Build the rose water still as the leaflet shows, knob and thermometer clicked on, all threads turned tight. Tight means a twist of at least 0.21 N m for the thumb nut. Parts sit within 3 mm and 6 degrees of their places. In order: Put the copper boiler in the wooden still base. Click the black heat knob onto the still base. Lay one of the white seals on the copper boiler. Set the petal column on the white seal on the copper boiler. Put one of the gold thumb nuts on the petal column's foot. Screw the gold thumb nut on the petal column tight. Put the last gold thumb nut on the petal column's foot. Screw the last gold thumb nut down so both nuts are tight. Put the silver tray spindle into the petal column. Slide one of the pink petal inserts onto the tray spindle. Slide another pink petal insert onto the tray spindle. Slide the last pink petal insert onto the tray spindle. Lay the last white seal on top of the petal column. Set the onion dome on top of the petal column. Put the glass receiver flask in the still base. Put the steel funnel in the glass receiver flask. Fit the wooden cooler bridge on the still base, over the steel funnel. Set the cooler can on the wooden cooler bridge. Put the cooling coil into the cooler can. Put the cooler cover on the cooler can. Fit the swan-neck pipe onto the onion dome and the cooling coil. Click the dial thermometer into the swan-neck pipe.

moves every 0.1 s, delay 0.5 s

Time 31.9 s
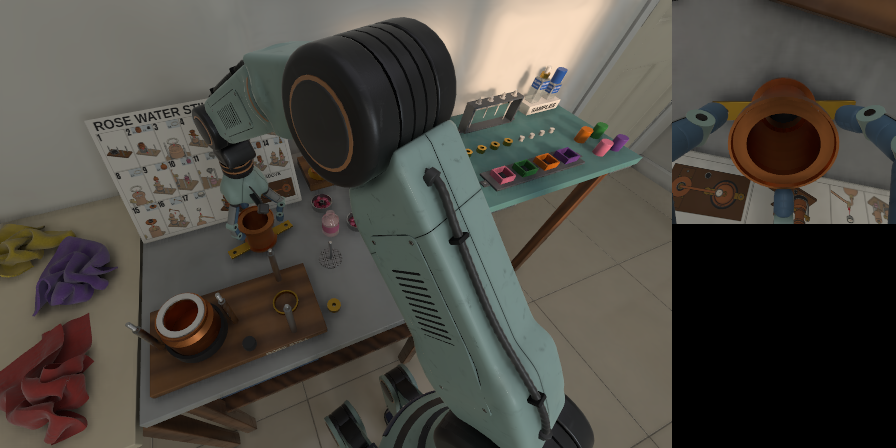C552 R455637360500600500400500490090t500444646i544525646m455526646e508533303

Rt500505501
Rt500512499i484491498m516491498
Rt500524495i468481491m532482491
R500499500t500534489i457475481m544475481
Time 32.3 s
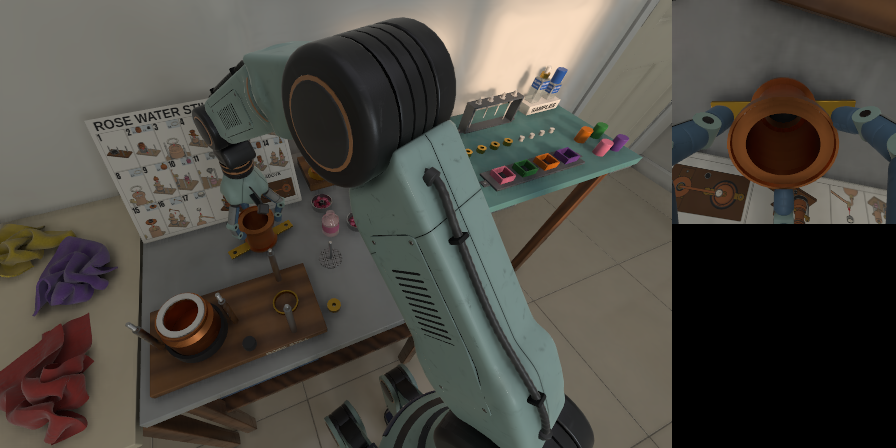C552 R455637360500600500400500490085t500450646i544525647m455526647e508533303

R500494500i458476482m543476482
R500487500t500532490
R499476498500501500500
R499466495500502500500
R497456490500503500500
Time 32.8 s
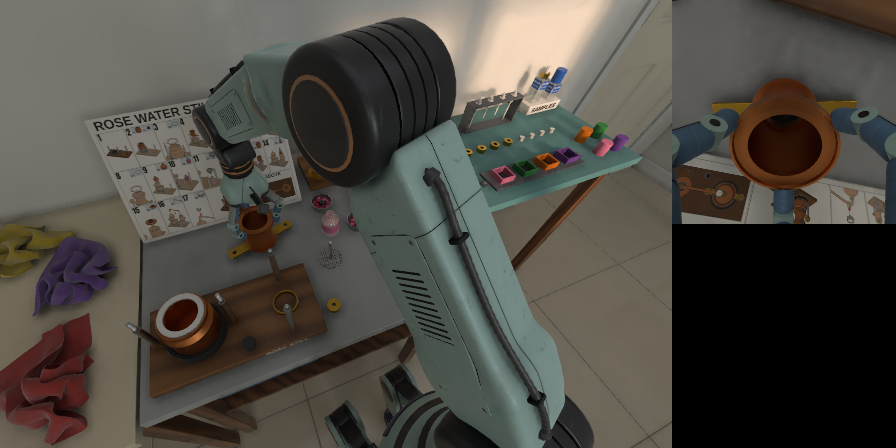C552 R455637360500600500400500490079t500454646i542524647m457524647e508533303

R495455484500504500500
R491456476500505500500
R488462468499505500500
R486469461499504500500
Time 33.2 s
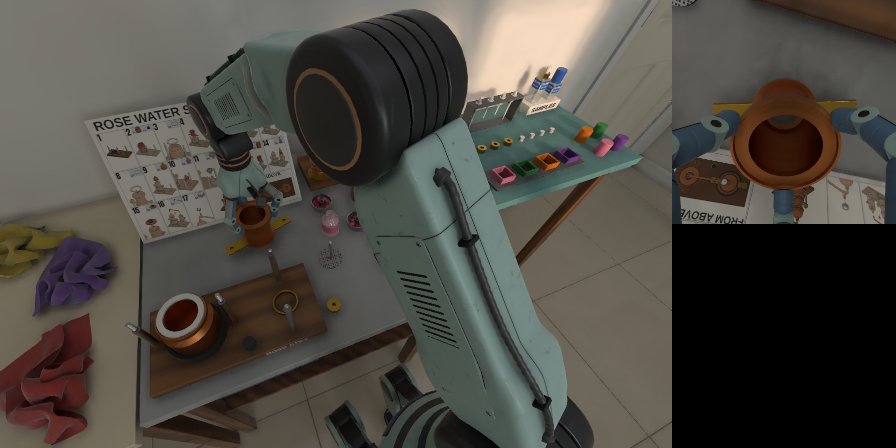C552 R455629360500600500400500492079t500454646i542524647m457524647e509531301

R485476457500504500500
R484482454500505500500
R483486452499505500500m543477482
R483488452499505500500
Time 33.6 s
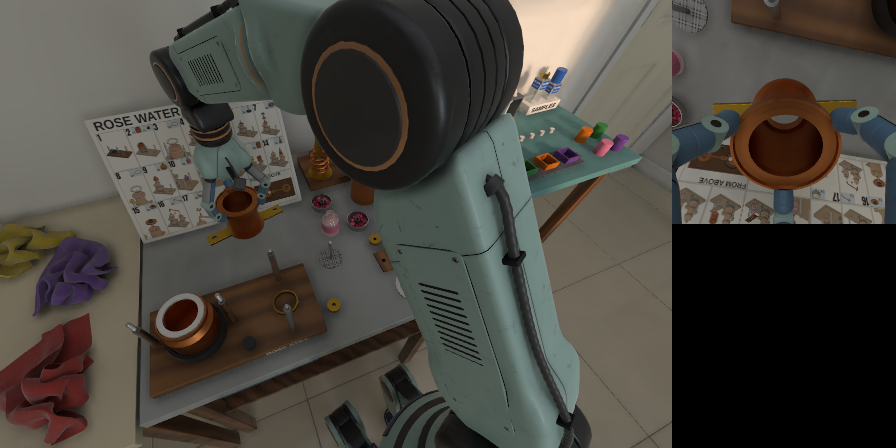C552 R452611352500600501400500498079t500454646i542524647m457524647e513525294

R483488452499505500500
R483489453499504500500i457477481
R483491454499504500500
R485500460499504500500
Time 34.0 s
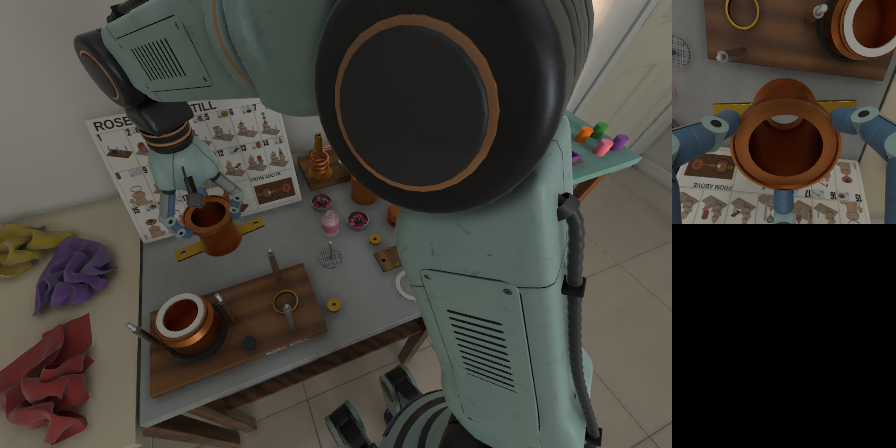C552 R445602333500600501400500505079t500454646i542524647m457524647e515520285

R488509468499503500500
R493515481
R497515491
R500509498500501501500
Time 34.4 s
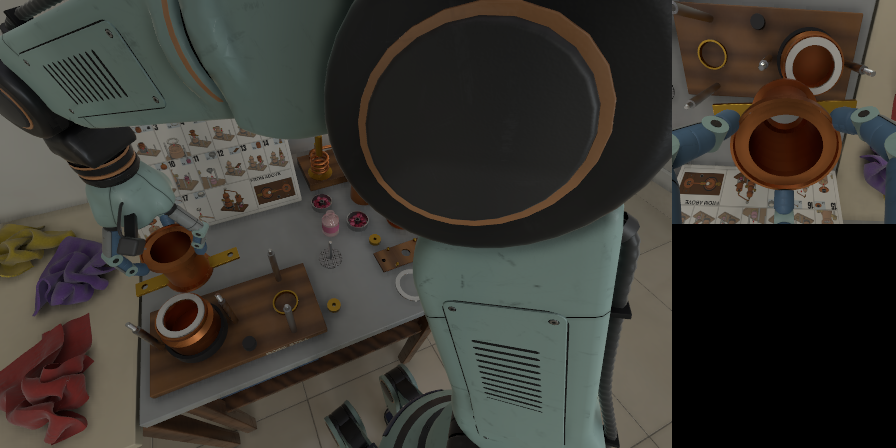C552 R437597313500600501401500511079t500455646i542524647m458525647e516517279

hold
R500499500500500500500
R500499500
Ri457478481m543478482
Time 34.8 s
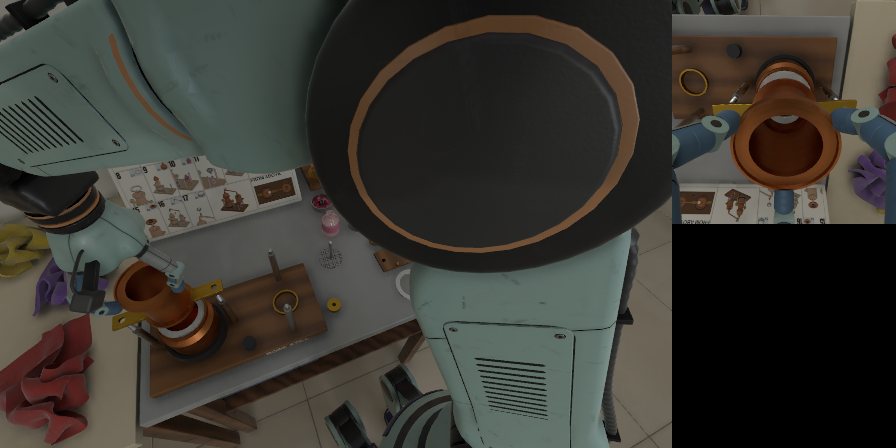C552 R433602301500600500401500515079t500455646i542524647m458525647e514517276

hold
R501500500500501501500
R502501500501502501500
R501502500
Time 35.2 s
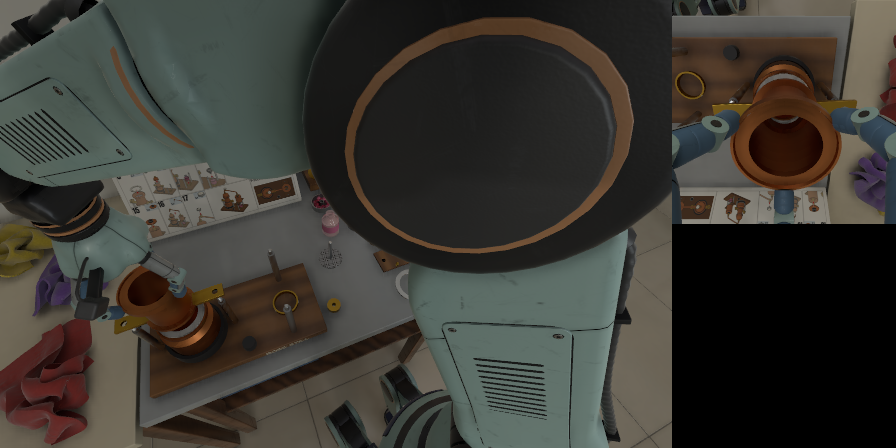C552 R433603300500600500401500516079t500455646i542524647m458525647e514517276

R500503500
R500504500
R500504500
R500504500
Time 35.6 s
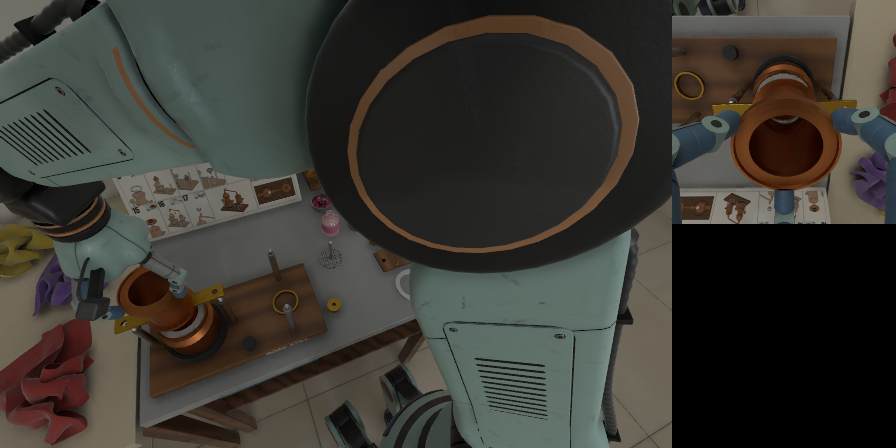C552 R433603301499600501401499517079t500455646i542524646m458525647e515517276

R500504500
R501504500
R501505500
R500505500
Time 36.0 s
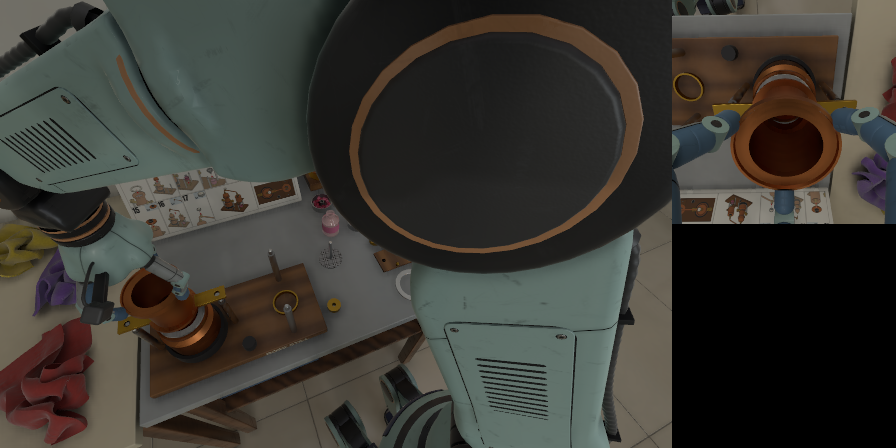C552 R433605300499600501402499518079t500455646i542524646m458525647e514517276

R500504500
R500504500
R500504500
R500504500
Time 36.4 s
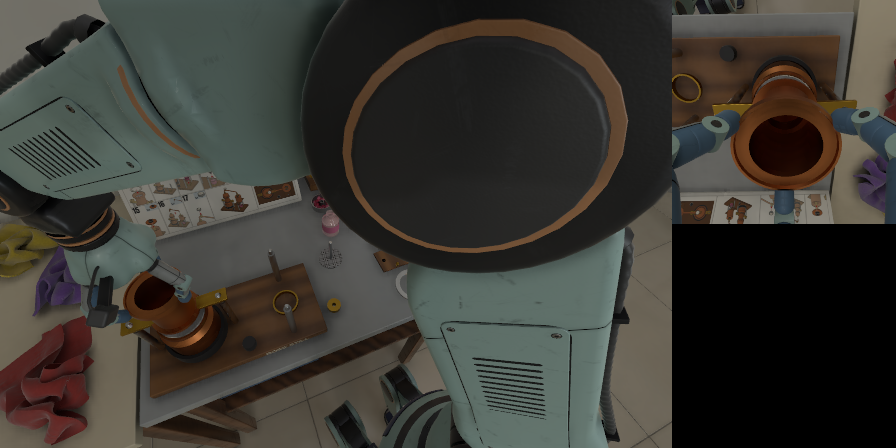C552 R433607300499600501402499518079t500455646i542524646m458525647e514517276

R500504500
hold
Ri456478482m544479483
hold
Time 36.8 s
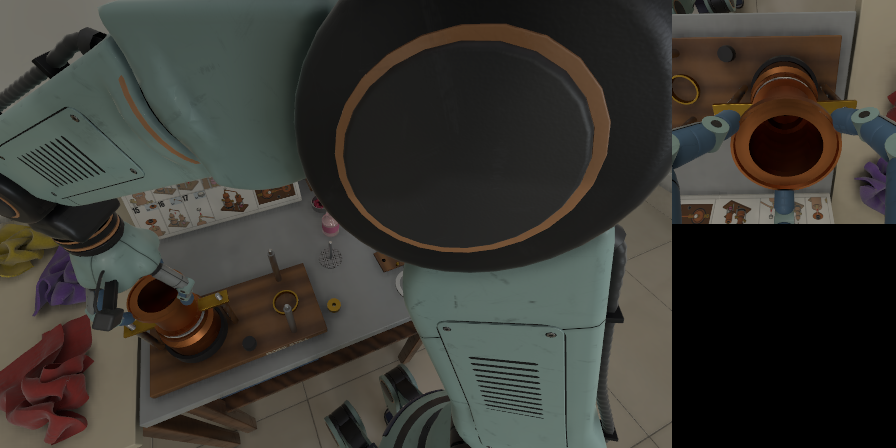C552 R433609300499600501402499517079t500455646i542524646m458525647e513518276

hold
R500501500
R500503500
R500504500
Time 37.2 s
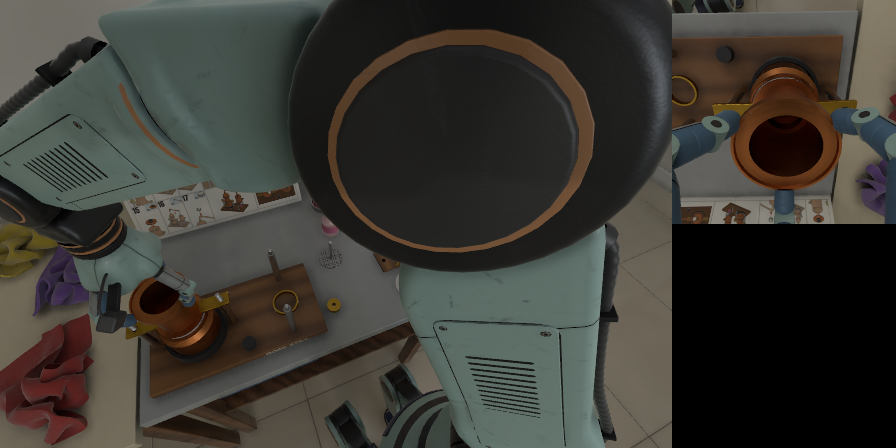C552 R433611300499600501402499518079t500455646i542525647m458525647e513518277

R500506500
hold
R500506500
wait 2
R500504500500501500500t500516497i476488495m524488495
R500501500500502500500t500499500i500500501m500500501
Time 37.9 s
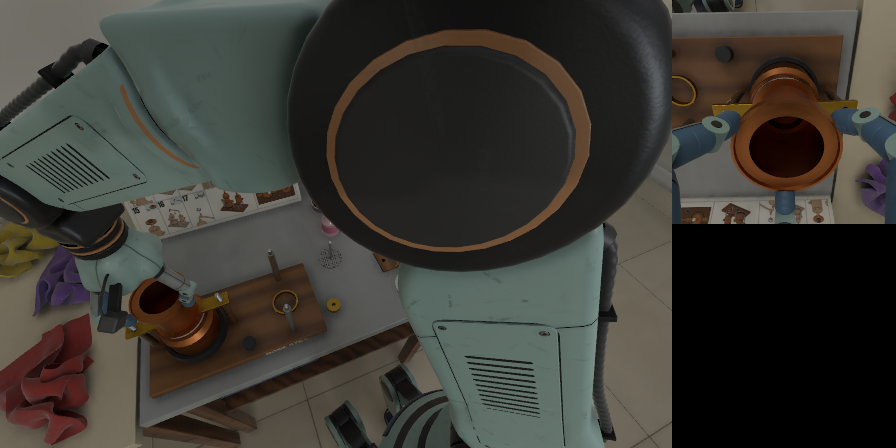C552 R433611301499600501402499518079t500455646i542525646m458526647e512518277

R500500500500502499500t500498500i502501500m498501500
Rt500496500i503502500m497501500
R500497500500499500500t500490500i506504500m493503500
R500493500t500489501i506503500m493503500
R500491500500499500500t500493501i503501500m497501500
R500492500t500499500
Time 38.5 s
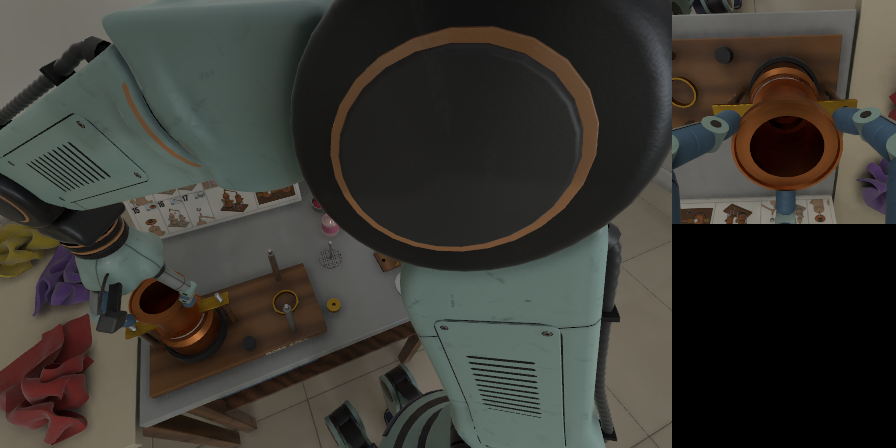C552 R433611301499600501402499519082t500454646i543526647m457527647e513518277

Rt500501500m502498500
hold
hold
R503490500500498500500t500511500i490494500m509495500
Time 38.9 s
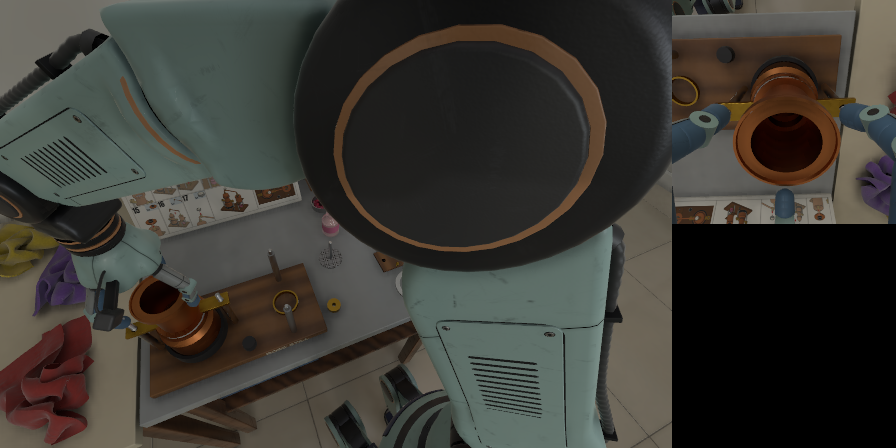C552 R433609301499600501402499518098t500444646i549529647m450530647e513518276

R508482502500497500500m510494500
R521485505500496500500i490494500m510494500
R534494508500495500500t500511500i490494500m510494500
R543503510500493500500t500511500i490494500m511494500
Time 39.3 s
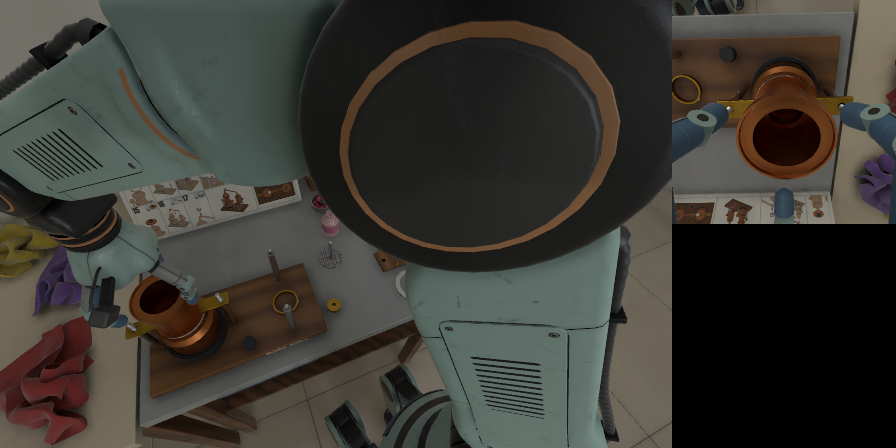C552 R433607301499600501402499518097t500444647i549528647m451528647e514518276

R548511510500492499500t500508500i494496500m506497500
R550514511500491499500t500508498i488493497m512493497
R550514512500491499500t500504500i496498500m503498500
R549514512500491499500t500511497i487492495m514492495
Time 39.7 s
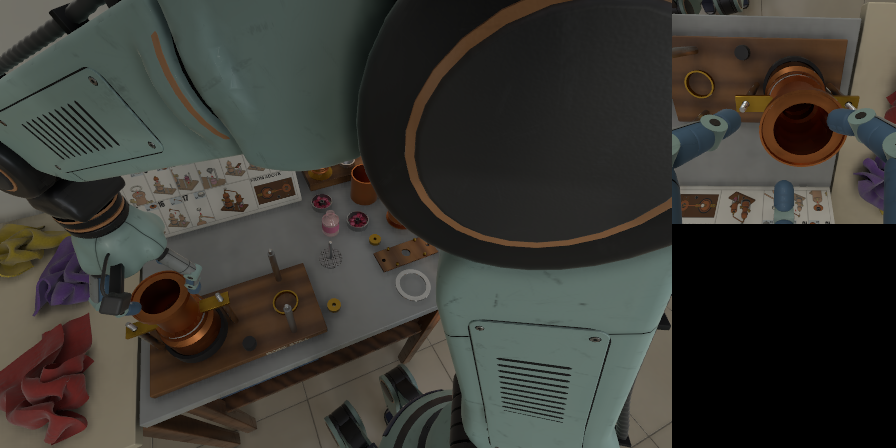C552 R442602303499600501401499512071t500456647i538522647m462522647e522514275

R549515511500491499500t500499501i500500501m499500501
R549517511500490499500t500498501i503502501m497502501
R547521511501490499500
R543527510501491499500
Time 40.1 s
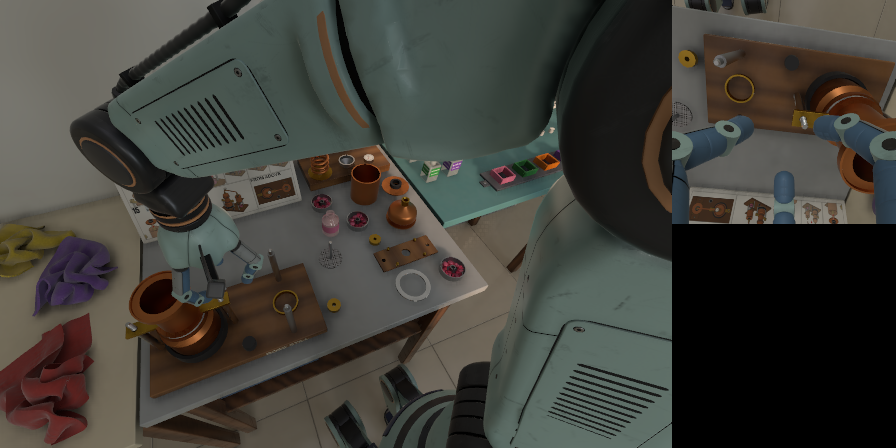C552 R461606307499600500400499501049t500466646i528516646m472516646e533511272

R538534509500491499500
R530540508500491499500
R523545506501491499500
R515546504501493499500
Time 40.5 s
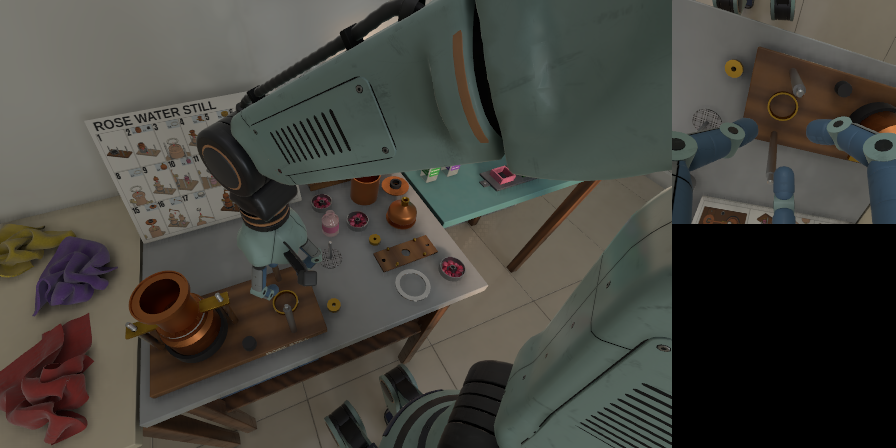C552 R482614311499600500401499486046t500468646i526515646m474515646e543509266

R509542502500494499500
R505533501500496500500
R502522501501497500500
R501511500
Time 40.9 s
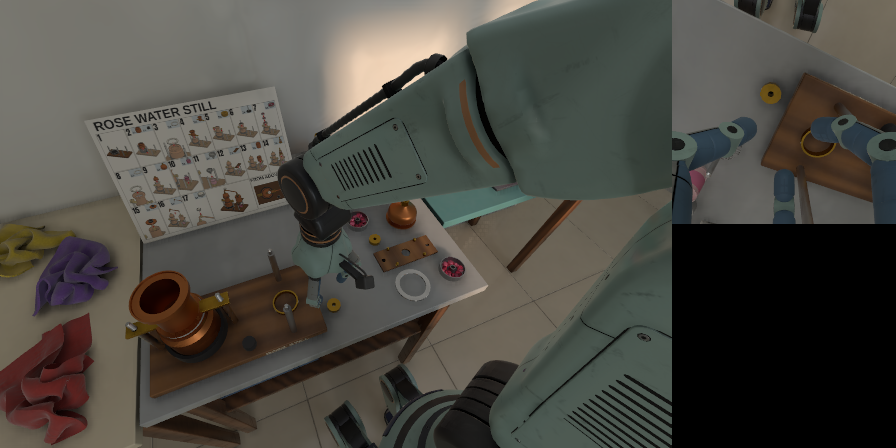C552 R498632315499600500404499471050t500467647i528516647m472517647e540509267

hold
hold
hold
R499509500t500505500i496498500m504497500
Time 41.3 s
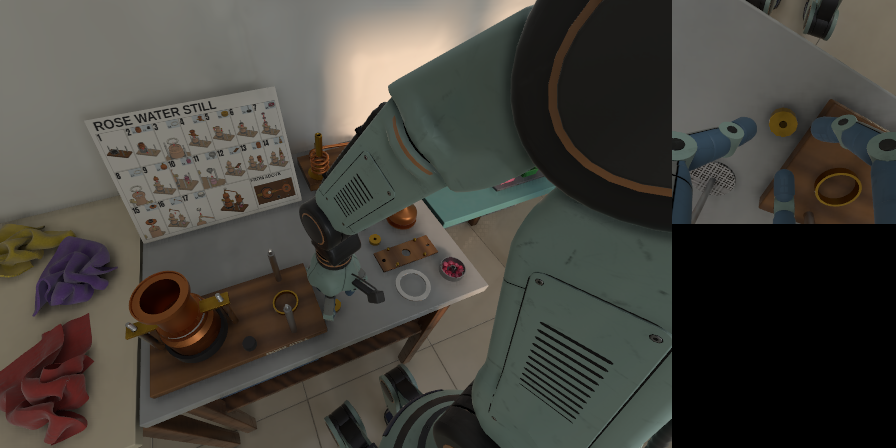C552 R501646315500600499406500465050t500467647i528516647m472517647e534512275

R499518501
R499519501t500505500i496497500m504497500
R500516500t500505500i496497500m505497500
R500509499t500505500i496497500m505498500
R500503500t500505500i496498500m505498500
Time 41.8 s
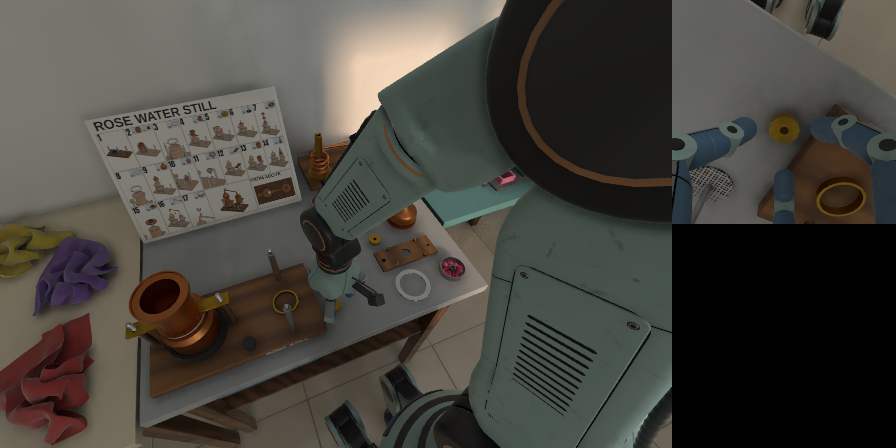C552 R501647316500600500407500464050t500467647i528516647m472517647e532512277

Rt500505500i496498500m505497500
Rt500505500i496498500m504497500
Rt500505500i496498500m505497500
Rt500500499i496498500m501499500
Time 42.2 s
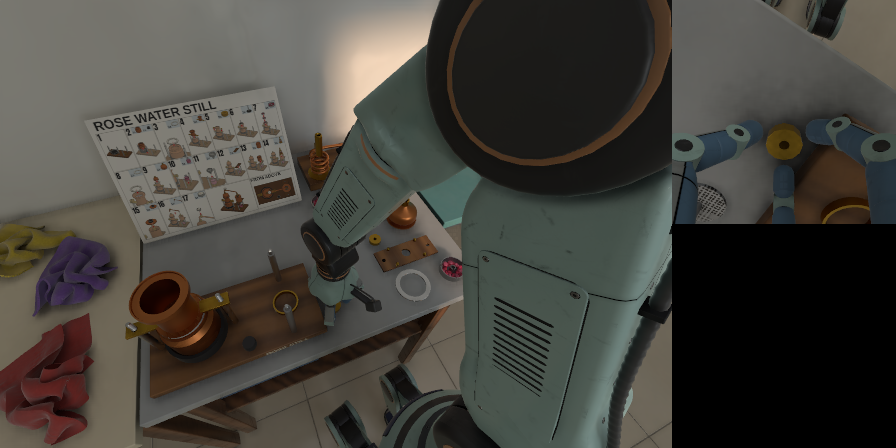C552 R501655316500600500407500464037t500474647i524513647m477513647e527516284

Rt500505498i494497497m506496497
Rt500513494i484491492m516490491
Rt500521490i476486485m525486484
Rt500521489i475485483m527485482
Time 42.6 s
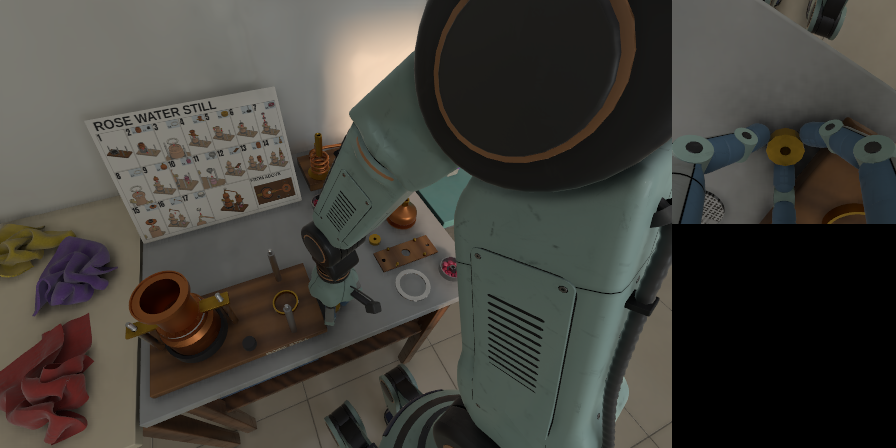C552 R501656316500600500407500464027t500480647i519511647m482511647e527516284

R500499500m526486483
R500494500
R500487500500501500500m526487483
R500476499500504500500
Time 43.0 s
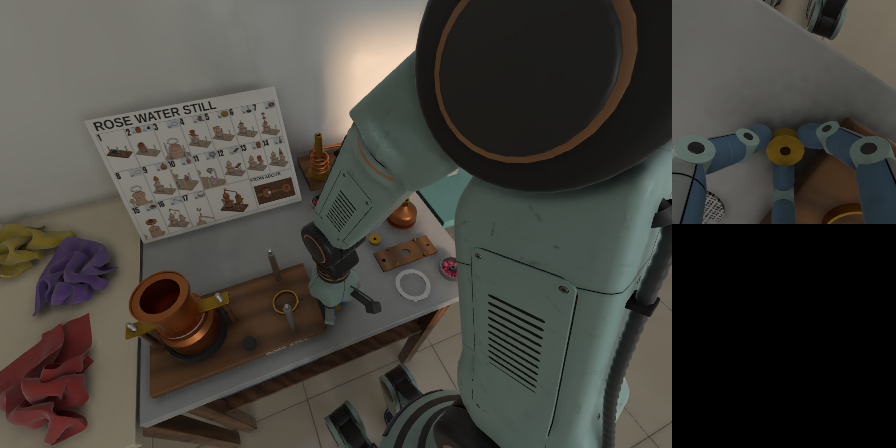C552 R501656316500600500407500464024t500481646i518510646m483509647e527516284

R499464499500506500500
R497455499500508500500
R495449499499509500500
R490449497499510500500
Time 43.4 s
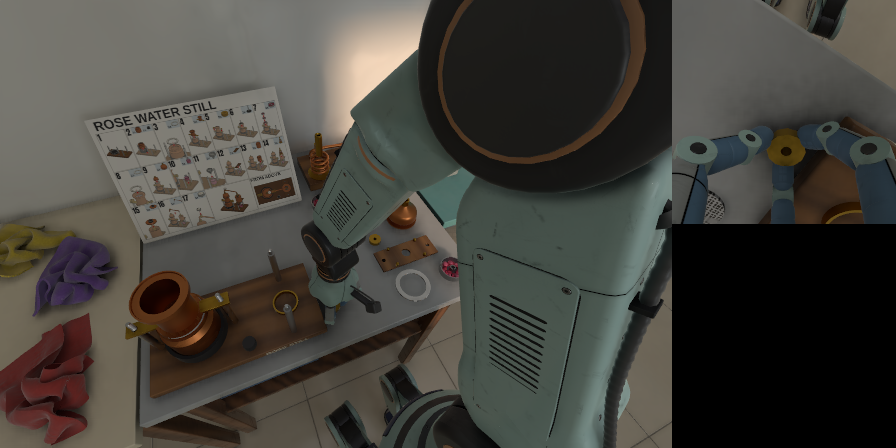C552 R501655316500600500407500464022t500482646i517510646m483508646e528515283

R484450496500512500500
R476455493500512500500i475484483m526488483
R469459492499512500500
R461468490499513500500
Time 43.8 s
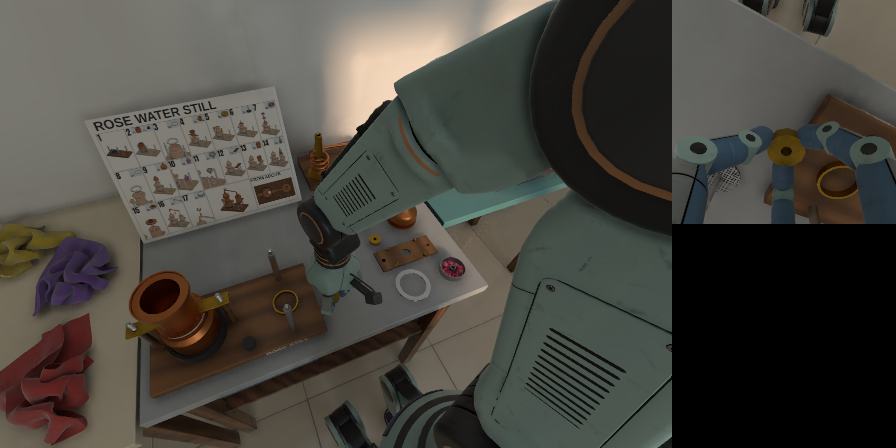C552 R500640315500600501404500472022t500482646i517510646m484508646e537511272

R456477489499513500500
R451484488499513500500
R450489487499513501500
R449492487500514501500
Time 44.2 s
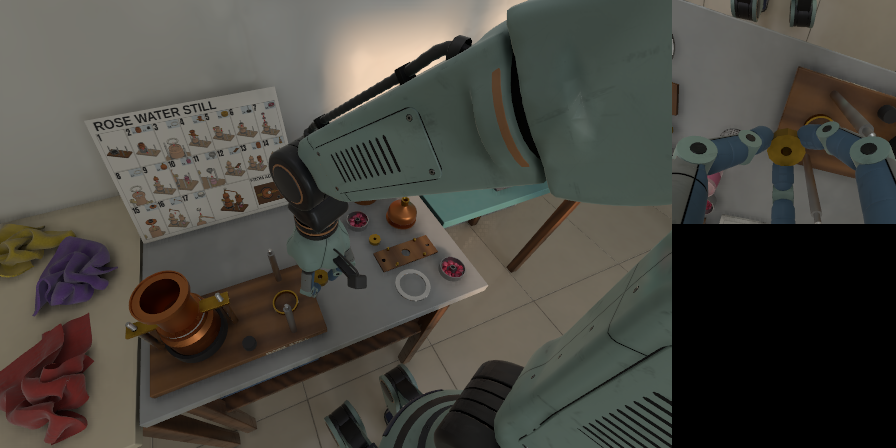C552 R494619314500600501401500489022t500482646i517510646m484509646e546508262

R448493487500514501500
R448494487499513501500i475484483m526489484
R449494487499513501500
R450494487500513501500
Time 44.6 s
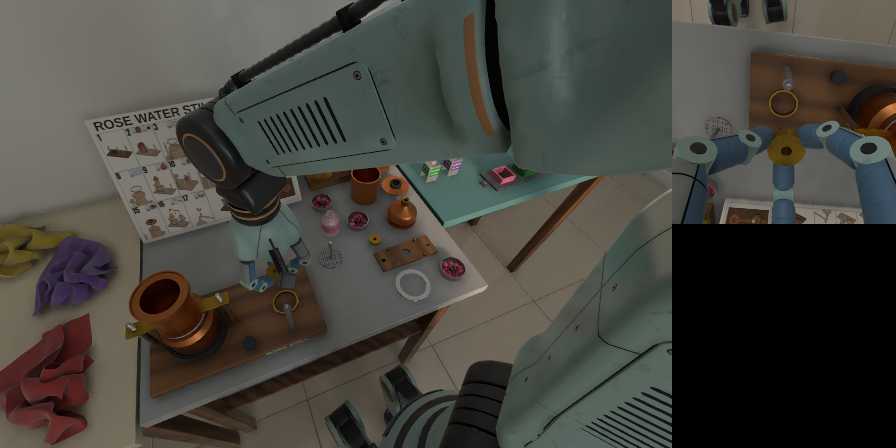C552 R472607308501600500401501510022t500482646i518510646m484509646e540510268

R449493486500513501500
R449494487500512501500
R450497487500511501500
R459508490500510501500
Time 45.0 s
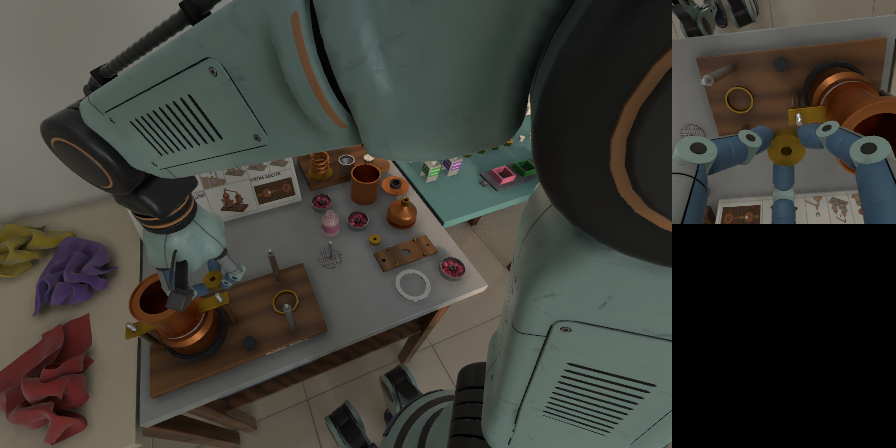C552 R453604304501600500404501528022t500482646i518510646m484509646e529512273

R469521492500509501500
R481533495500508501500
R491539498500507501500
R498533500499506501500
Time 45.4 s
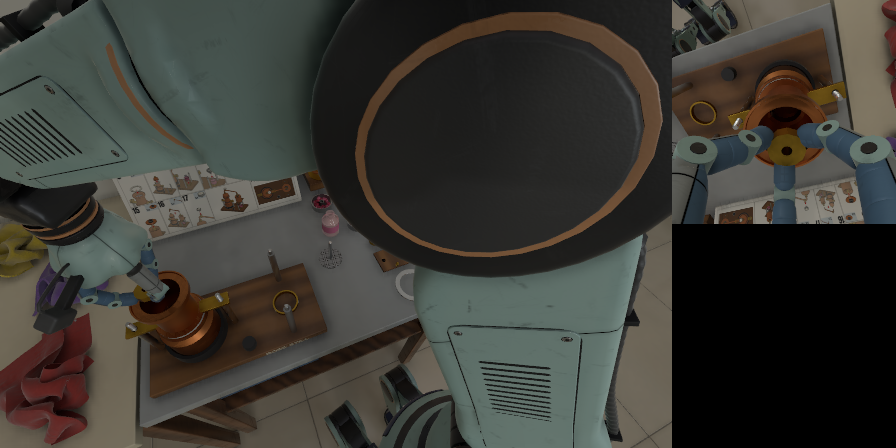C552 R431601298501600500411501546022t500482646i518510646m485510646e512518276

R500523500499504500500
R500511500500502500500
R500503500
hold
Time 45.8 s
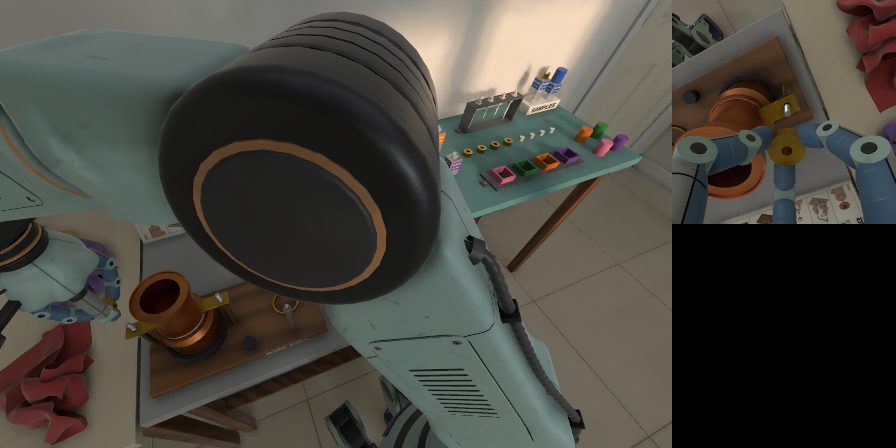C552 R416611294501600500419500559022t500482646i518510646m485510646e498526277

hold
hold
R502500501
R503501502500500501500i474485483m525488485
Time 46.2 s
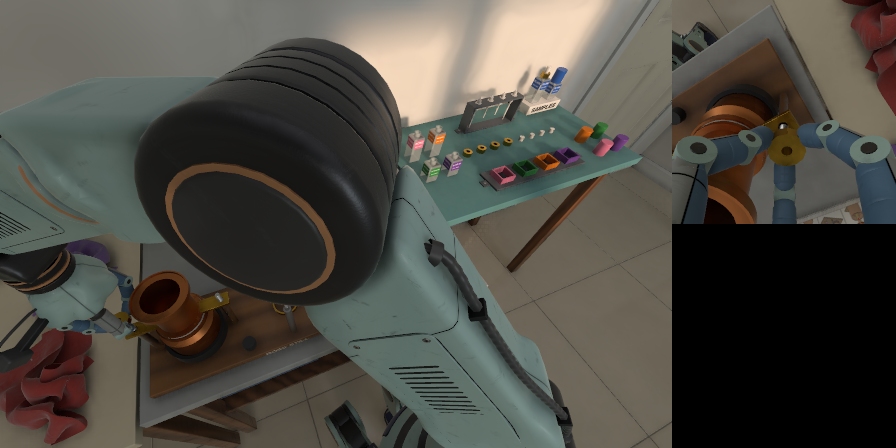C552 R416620294500600500423500563022t500482646i518510646m485510646e496527277

R502503501
R500504500
R500505500
R500505500
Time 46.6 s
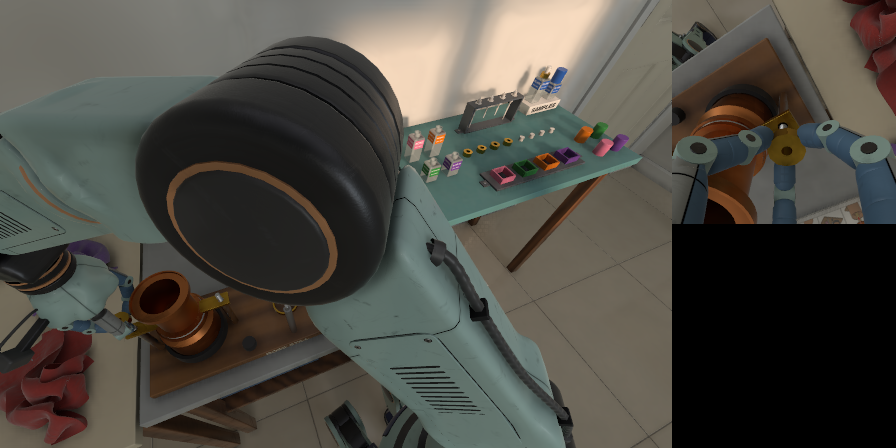C552 R416620294500600500422500563022t500482646i518510646m485510646e496527277

R500505500
R500505500
R500504500
R500504500
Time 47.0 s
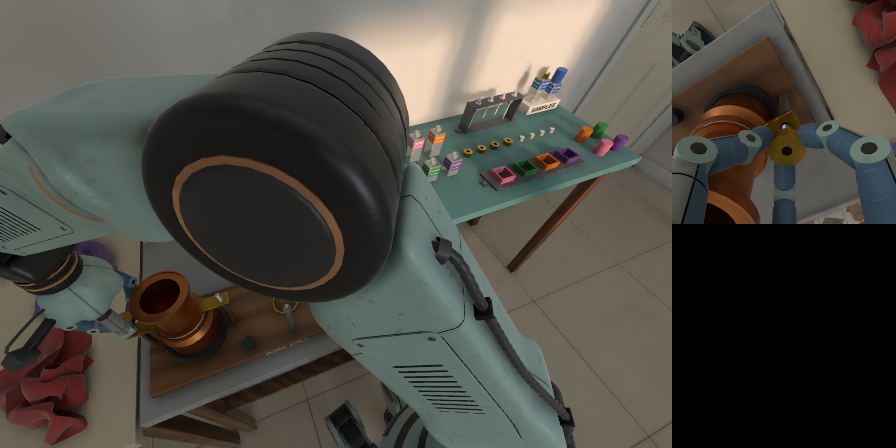C552 R417622295499600500423500563022t500482646i518510646m484510646e497527278

R500504500
R500504500
R500503500
Ri473485482
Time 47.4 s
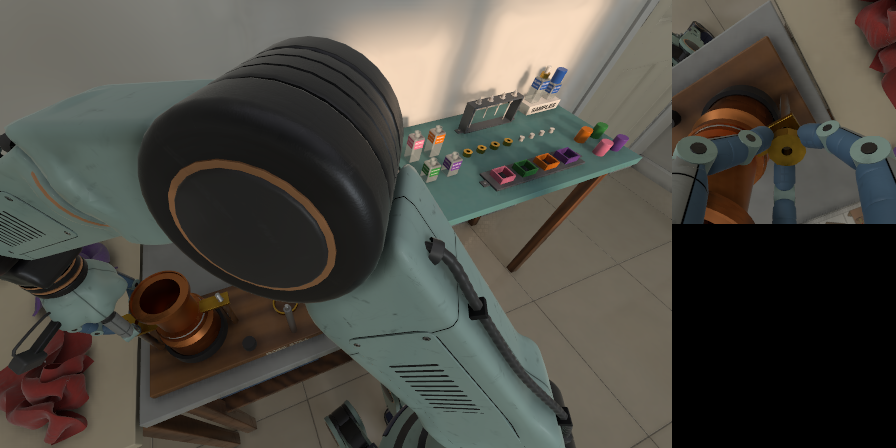C552 R417624295499600500423500563022t500482646i518510646m484510646e496527278

hold
hold
Rt500510496i485492493m513494494
Rt500500501i500499500m501500500
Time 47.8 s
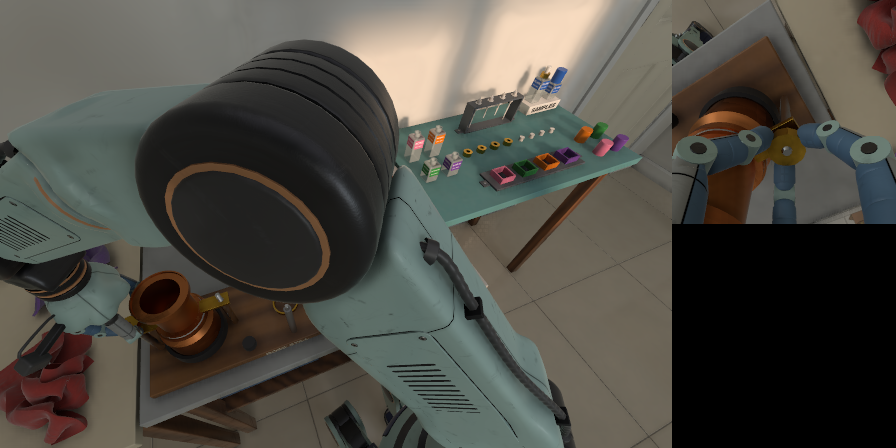C552 R417625294499600500423500563022t500482646i518510646m484509646e496528278

Rt500498500i502501500m498501500
Rt500496500i503502500m497502500
Rt500489499i508505500m491505500
Rt500477499i519511499m481511500
Rt500482500i514508500m484509500
hold
Ri502501500m496502500
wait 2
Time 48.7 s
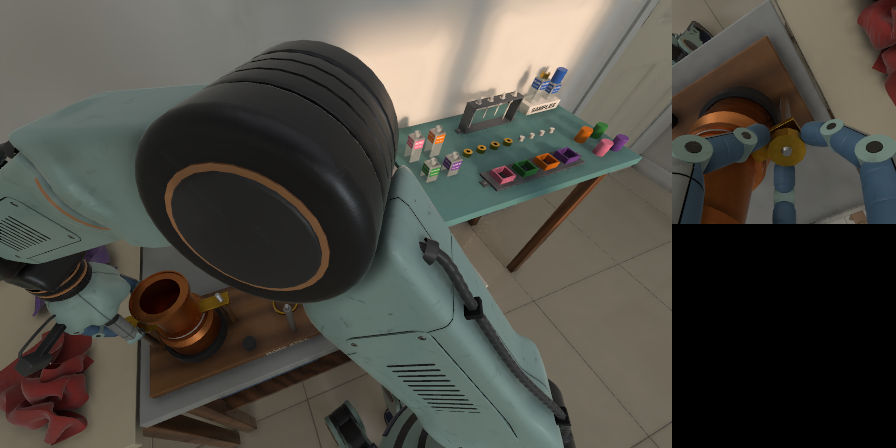C552 R417625294499600500423500563032t500477646i522512647m481512646e496528278

hold
R499497500501501499500
R498492499503503498500
R495491497505506497500
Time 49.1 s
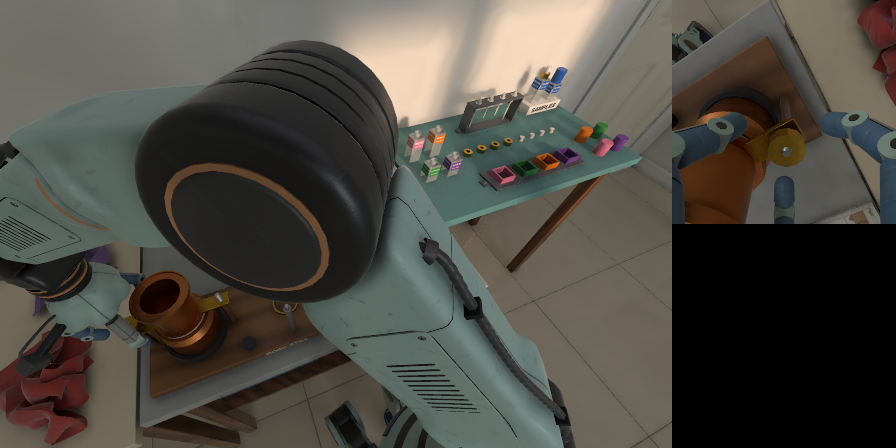C552 R417625294499600500423500563066t500459646i536520646m465521646e496528278

R491495496507509495500
R489500495510511493500
R488503495511512493500
R488504494511513494500
R488504495512513495500
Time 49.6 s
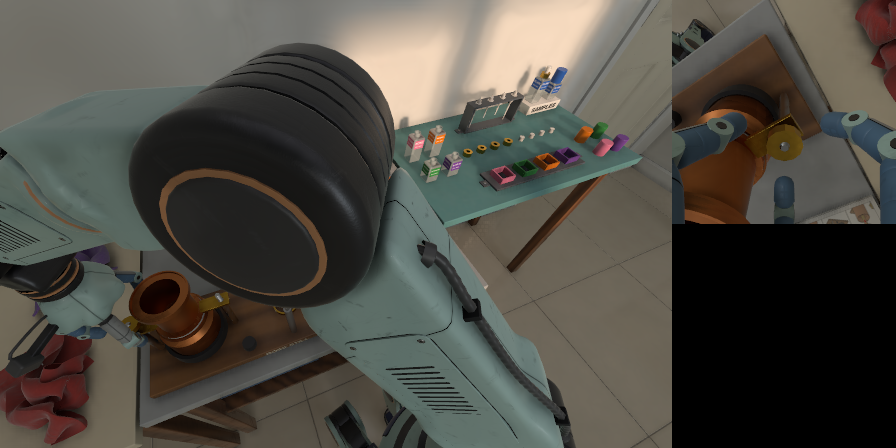C552 R416623294501600503425499566066t500459646i536520646m465521646e495528277

R488505495513513495500
R489507494513512495500
R489508495512511495500
R489509495512511496500
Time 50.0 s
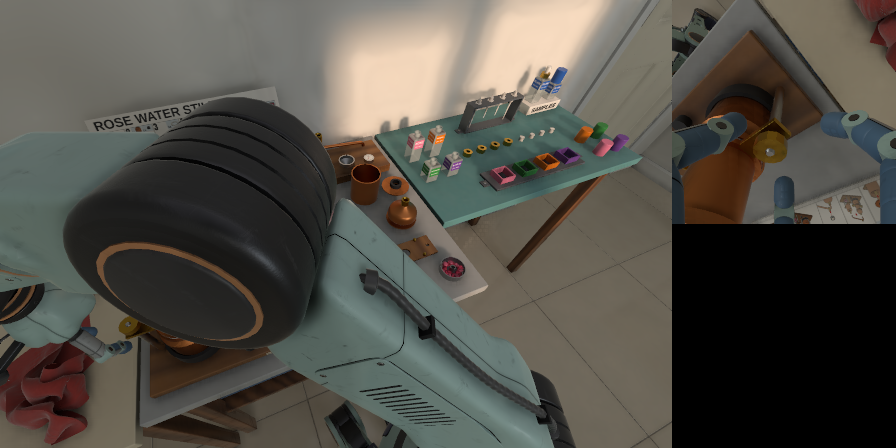C552 R411623292514598517438495578066t500459646i536520646m465520646e485535273

R492511496510509497500
R495513497507505498500
R497511499
R499505500501501500500
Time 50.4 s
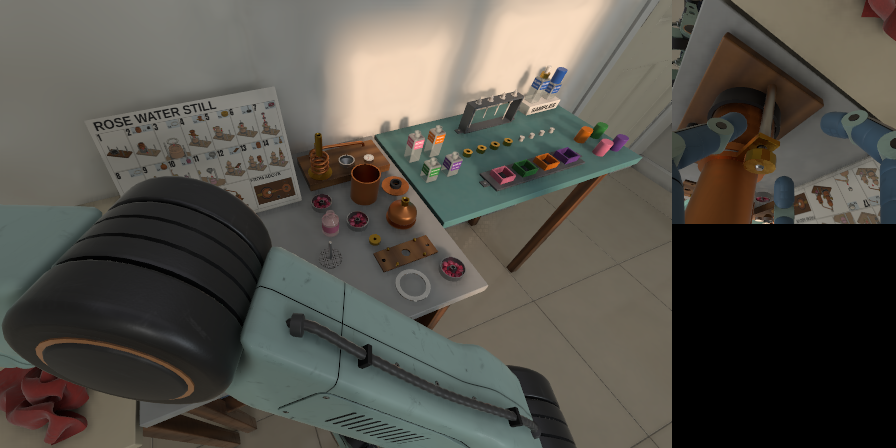C552 R407625291524592530451485586066t500459646i536520646m465520646e477542269

hold
hold
R509500503
R518501504
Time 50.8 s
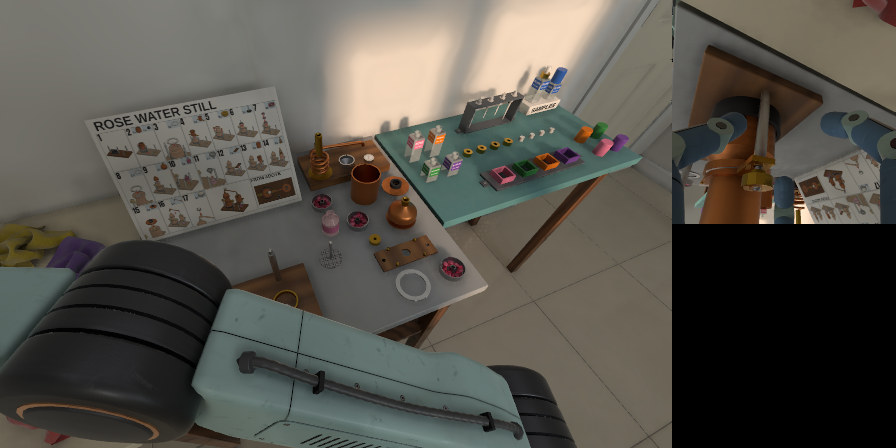C552 R404630290532587539460476588066t500459646i536520646m465520646e469553265

R519500503
R516500500500500500500
R513500495m497497500
R511500490
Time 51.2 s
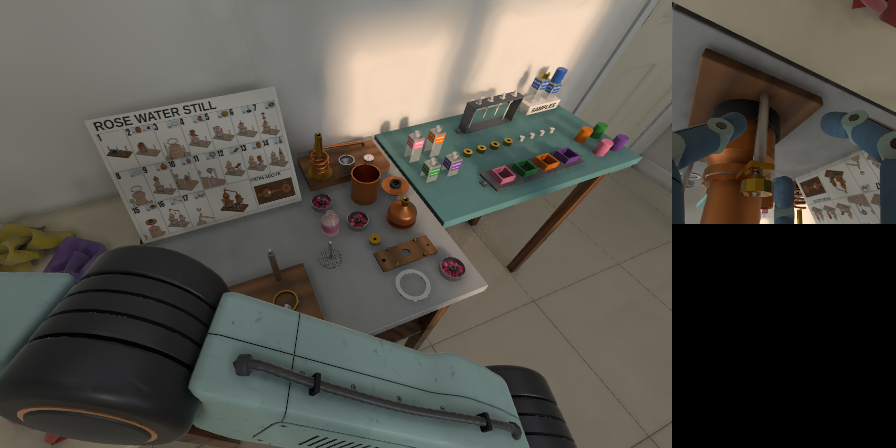C552 R404631290532587539460475588066t500459646i536520646m465520646e468554265

R507500486m499494500
R501500485m501492499
R495500485m503490499
R490500487m506492499
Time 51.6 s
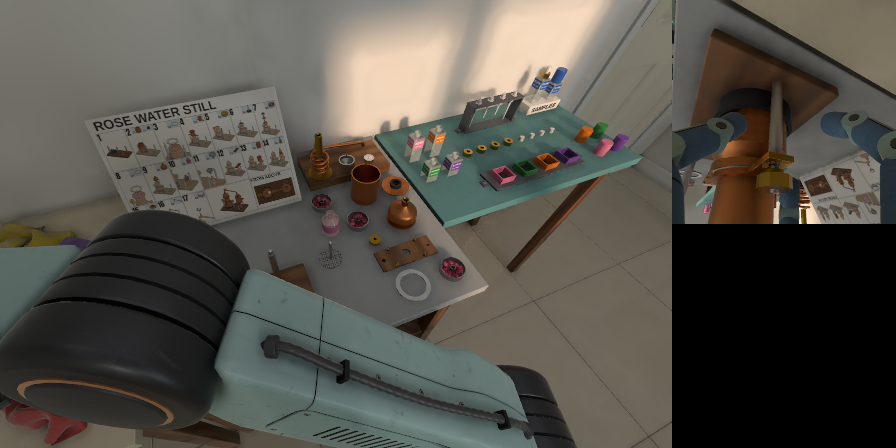C552 R412631290532586539460475588068t500459646i536520646m465526647e474546266

R486500492m508495499
R485500498m508496499
R486500505m508498499
R488501510m507502499
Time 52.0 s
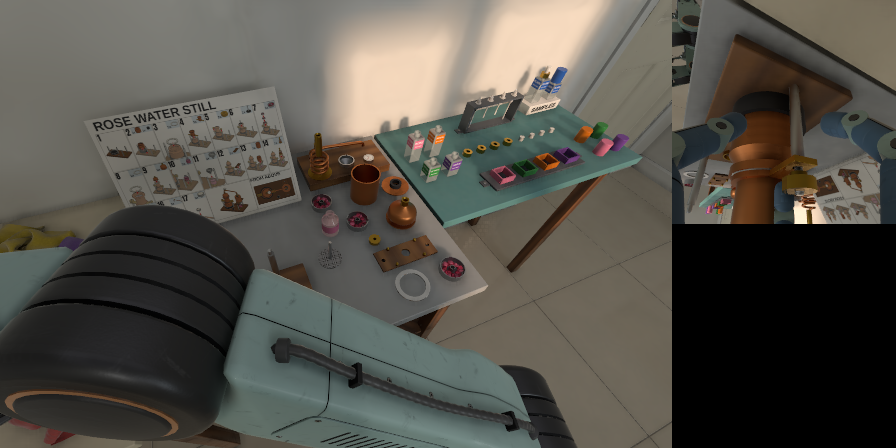C552 R413631286532587539460475588070t500459646i536520646m458522647e475544265

R493501513m505506500
R498502515m502509501
R504502516m499513503
R509503514m493515505
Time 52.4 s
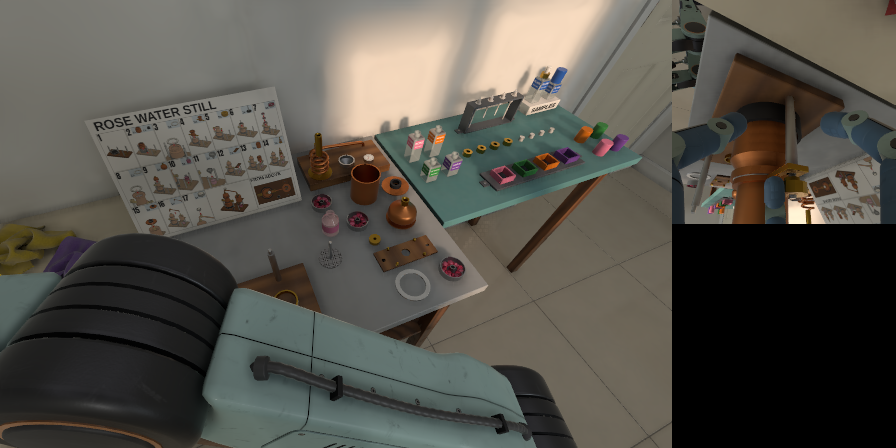C552 R409631284532586539461475588065t500459646i536520646m462511646e472548263

R514504511m487517506
R517503504m482513505
R515500496m483507503
R511500491m488502501
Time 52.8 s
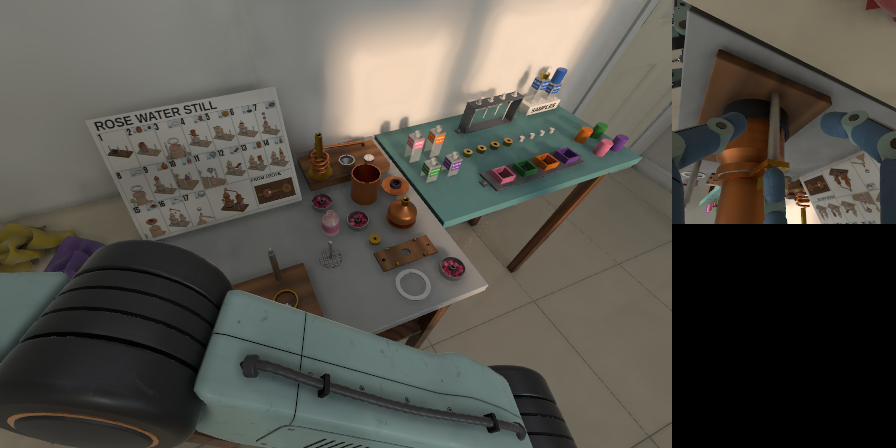C552 R407630289532586539461474588055t500459646i536520646m477509642e470551265

R505500488m498495499
R500500487m503492499
R495500487m506493499
R491500489m508493498
